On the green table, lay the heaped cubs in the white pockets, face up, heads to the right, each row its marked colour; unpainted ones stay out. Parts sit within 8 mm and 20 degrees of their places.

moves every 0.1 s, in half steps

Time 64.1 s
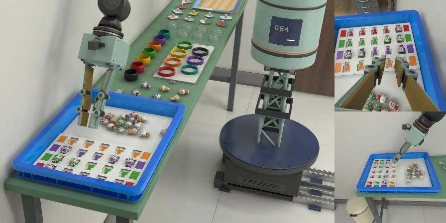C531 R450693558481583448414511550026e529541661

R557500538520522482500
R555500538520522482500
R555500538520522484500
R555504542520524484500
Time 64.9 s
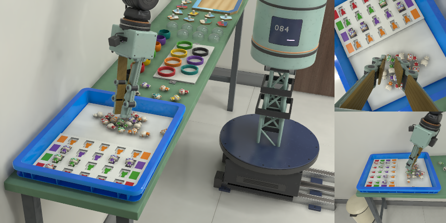C531 R473693575486596476440512579026e541529658

R579520557527534487500
R577526557525532491500
R562530545519522494500
R540526530513514494500
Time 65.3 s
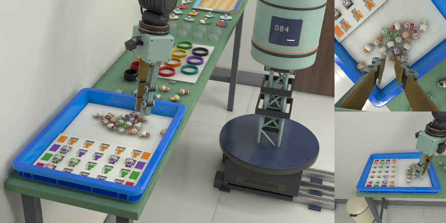C531 R488698586488599492459503591026e548526654

R520516516
R508508503506502497500
hold
hold
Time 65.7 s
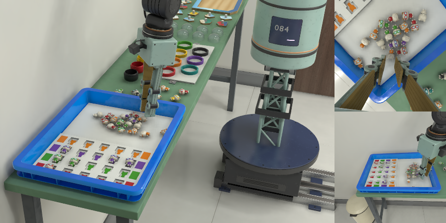C531 R490700588490599496461500592026e548528653

R498510502502498498500
R498518502502494498500
R498524500
R498518498
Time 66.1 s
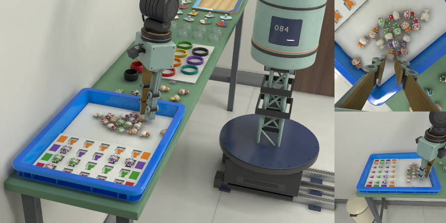C531 R490703588491600497459500591026e547530652

R498514498
R498516500
hold
R500504500498500500493
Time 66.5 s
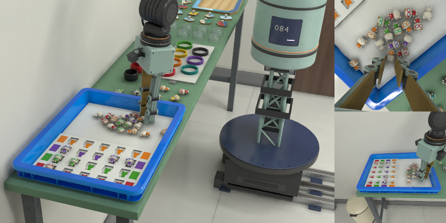C531 R490706588491600497459500591026e546532651

hold
R500502500500500500492
hold
R500498500
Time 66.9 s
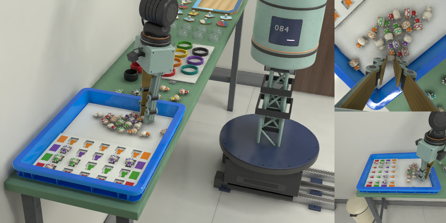C531 R490706588491600496459500591021e546532651

R500482500
R496460496498504500500
R474448485492526499500
R450454470484552498500
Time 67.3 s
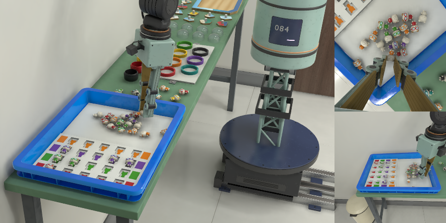C531 R488699587490599494466502594021e547528653

R431472458475572493500
R426484456469580492500
R426492456465586490500
R431496460464588488500
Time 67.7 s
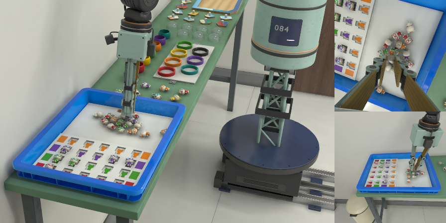C531 R474695578490598482521520596021e540531657

R431500462464588486500
R433502462462588482500
R433500460461586478500
R433502462461584474500
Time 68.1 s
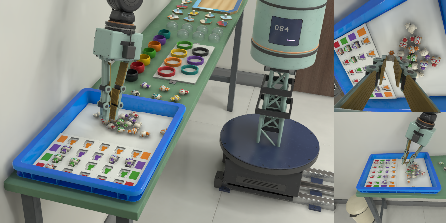C531 R460694570487593466575531558021e533536660

R431506460460582468500
R427506458460580466500
R424508455460576466500
R426512454462570468500
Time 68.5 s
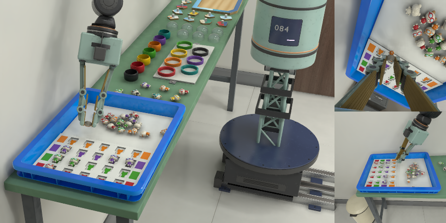C531 R446696561485587452599517500021e525546662

R437514461469554473500
R452512469478536482500
R474508483487518491500
R491502493
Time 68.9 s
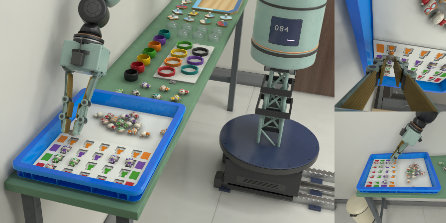C531 R436698555484581444596499471021e520556663

hold
R500502500
R500504500
R500508500498500500500
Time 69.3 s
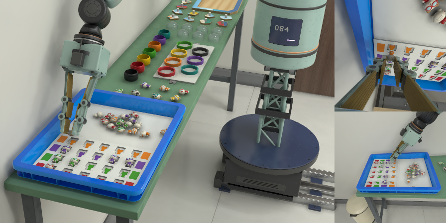C531 R436698555483580443596500470021e520556663

R500514498496500502500
R498520498
R498522498496500502500
R498518500
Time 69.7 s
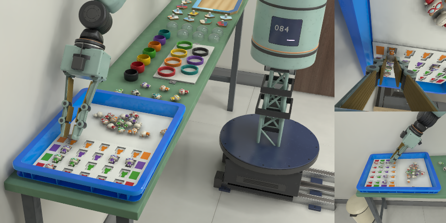C531 R436702554482579442596500471021e519558662

R500510502
R502504504
R503504508
R503498508
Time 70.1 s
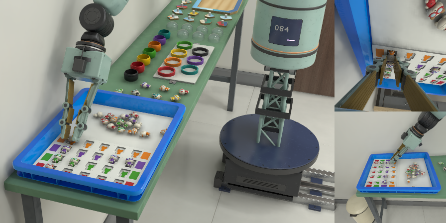C531 R436703555481578441596501470021e519559663

R503494508
R505492511
R506492515
R506494517
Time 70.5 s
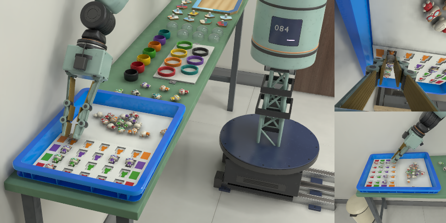C531 R436702557481578441596501470021e519556664

R506496517
R506502517
R506506517
R504510518
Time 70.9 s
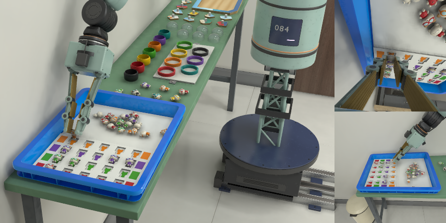C531 R437701560481578440595501470021e519553665

R504510514
R500506500
R496498480
R489494459502500500500
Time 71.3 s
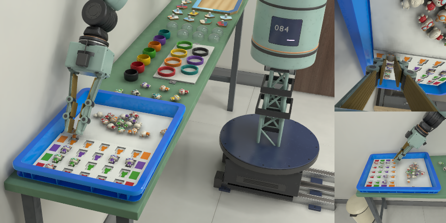C531 R437701560482579441596500471021e519554665

R486492449
R487498457
R491502475
R498508496
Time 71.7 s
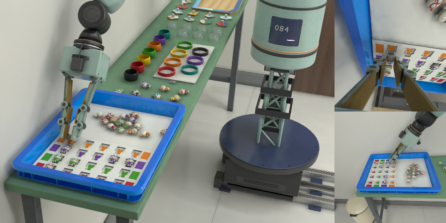C531 R435701552482580442596500471021e520559661

R501516510
R504518516
R504514516
R503510510
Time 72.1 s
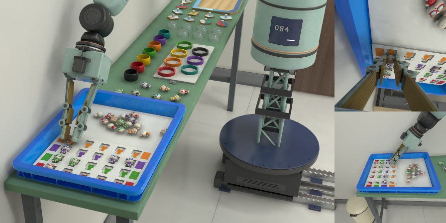C531 R436703555481579441596501470021e519559662

hold
hold
R502502500502500500510
hold
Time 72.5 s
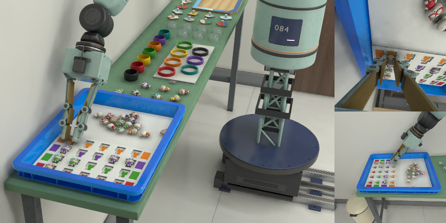C531 R436704555482579441596500470020e519559662

hold
R500502500
R500500500
R500482500
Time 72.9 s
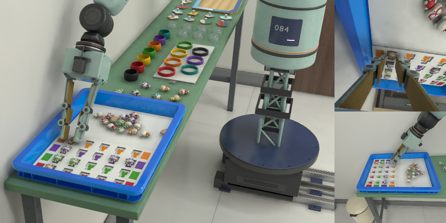C531 R436704555482579442595500470031e519559662

R506462499502494502500
R527454505511478505500
R550462510521460506500
R566474514527442507500
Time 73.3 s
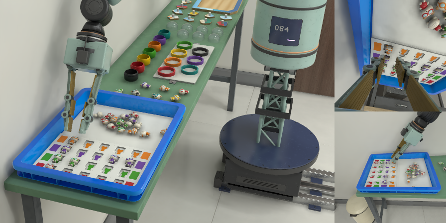C531 R441696556487582445599505484031e521552663

R577480517531424508500
R583490520531410504500
R583498519528404501500
R581504519522400495500
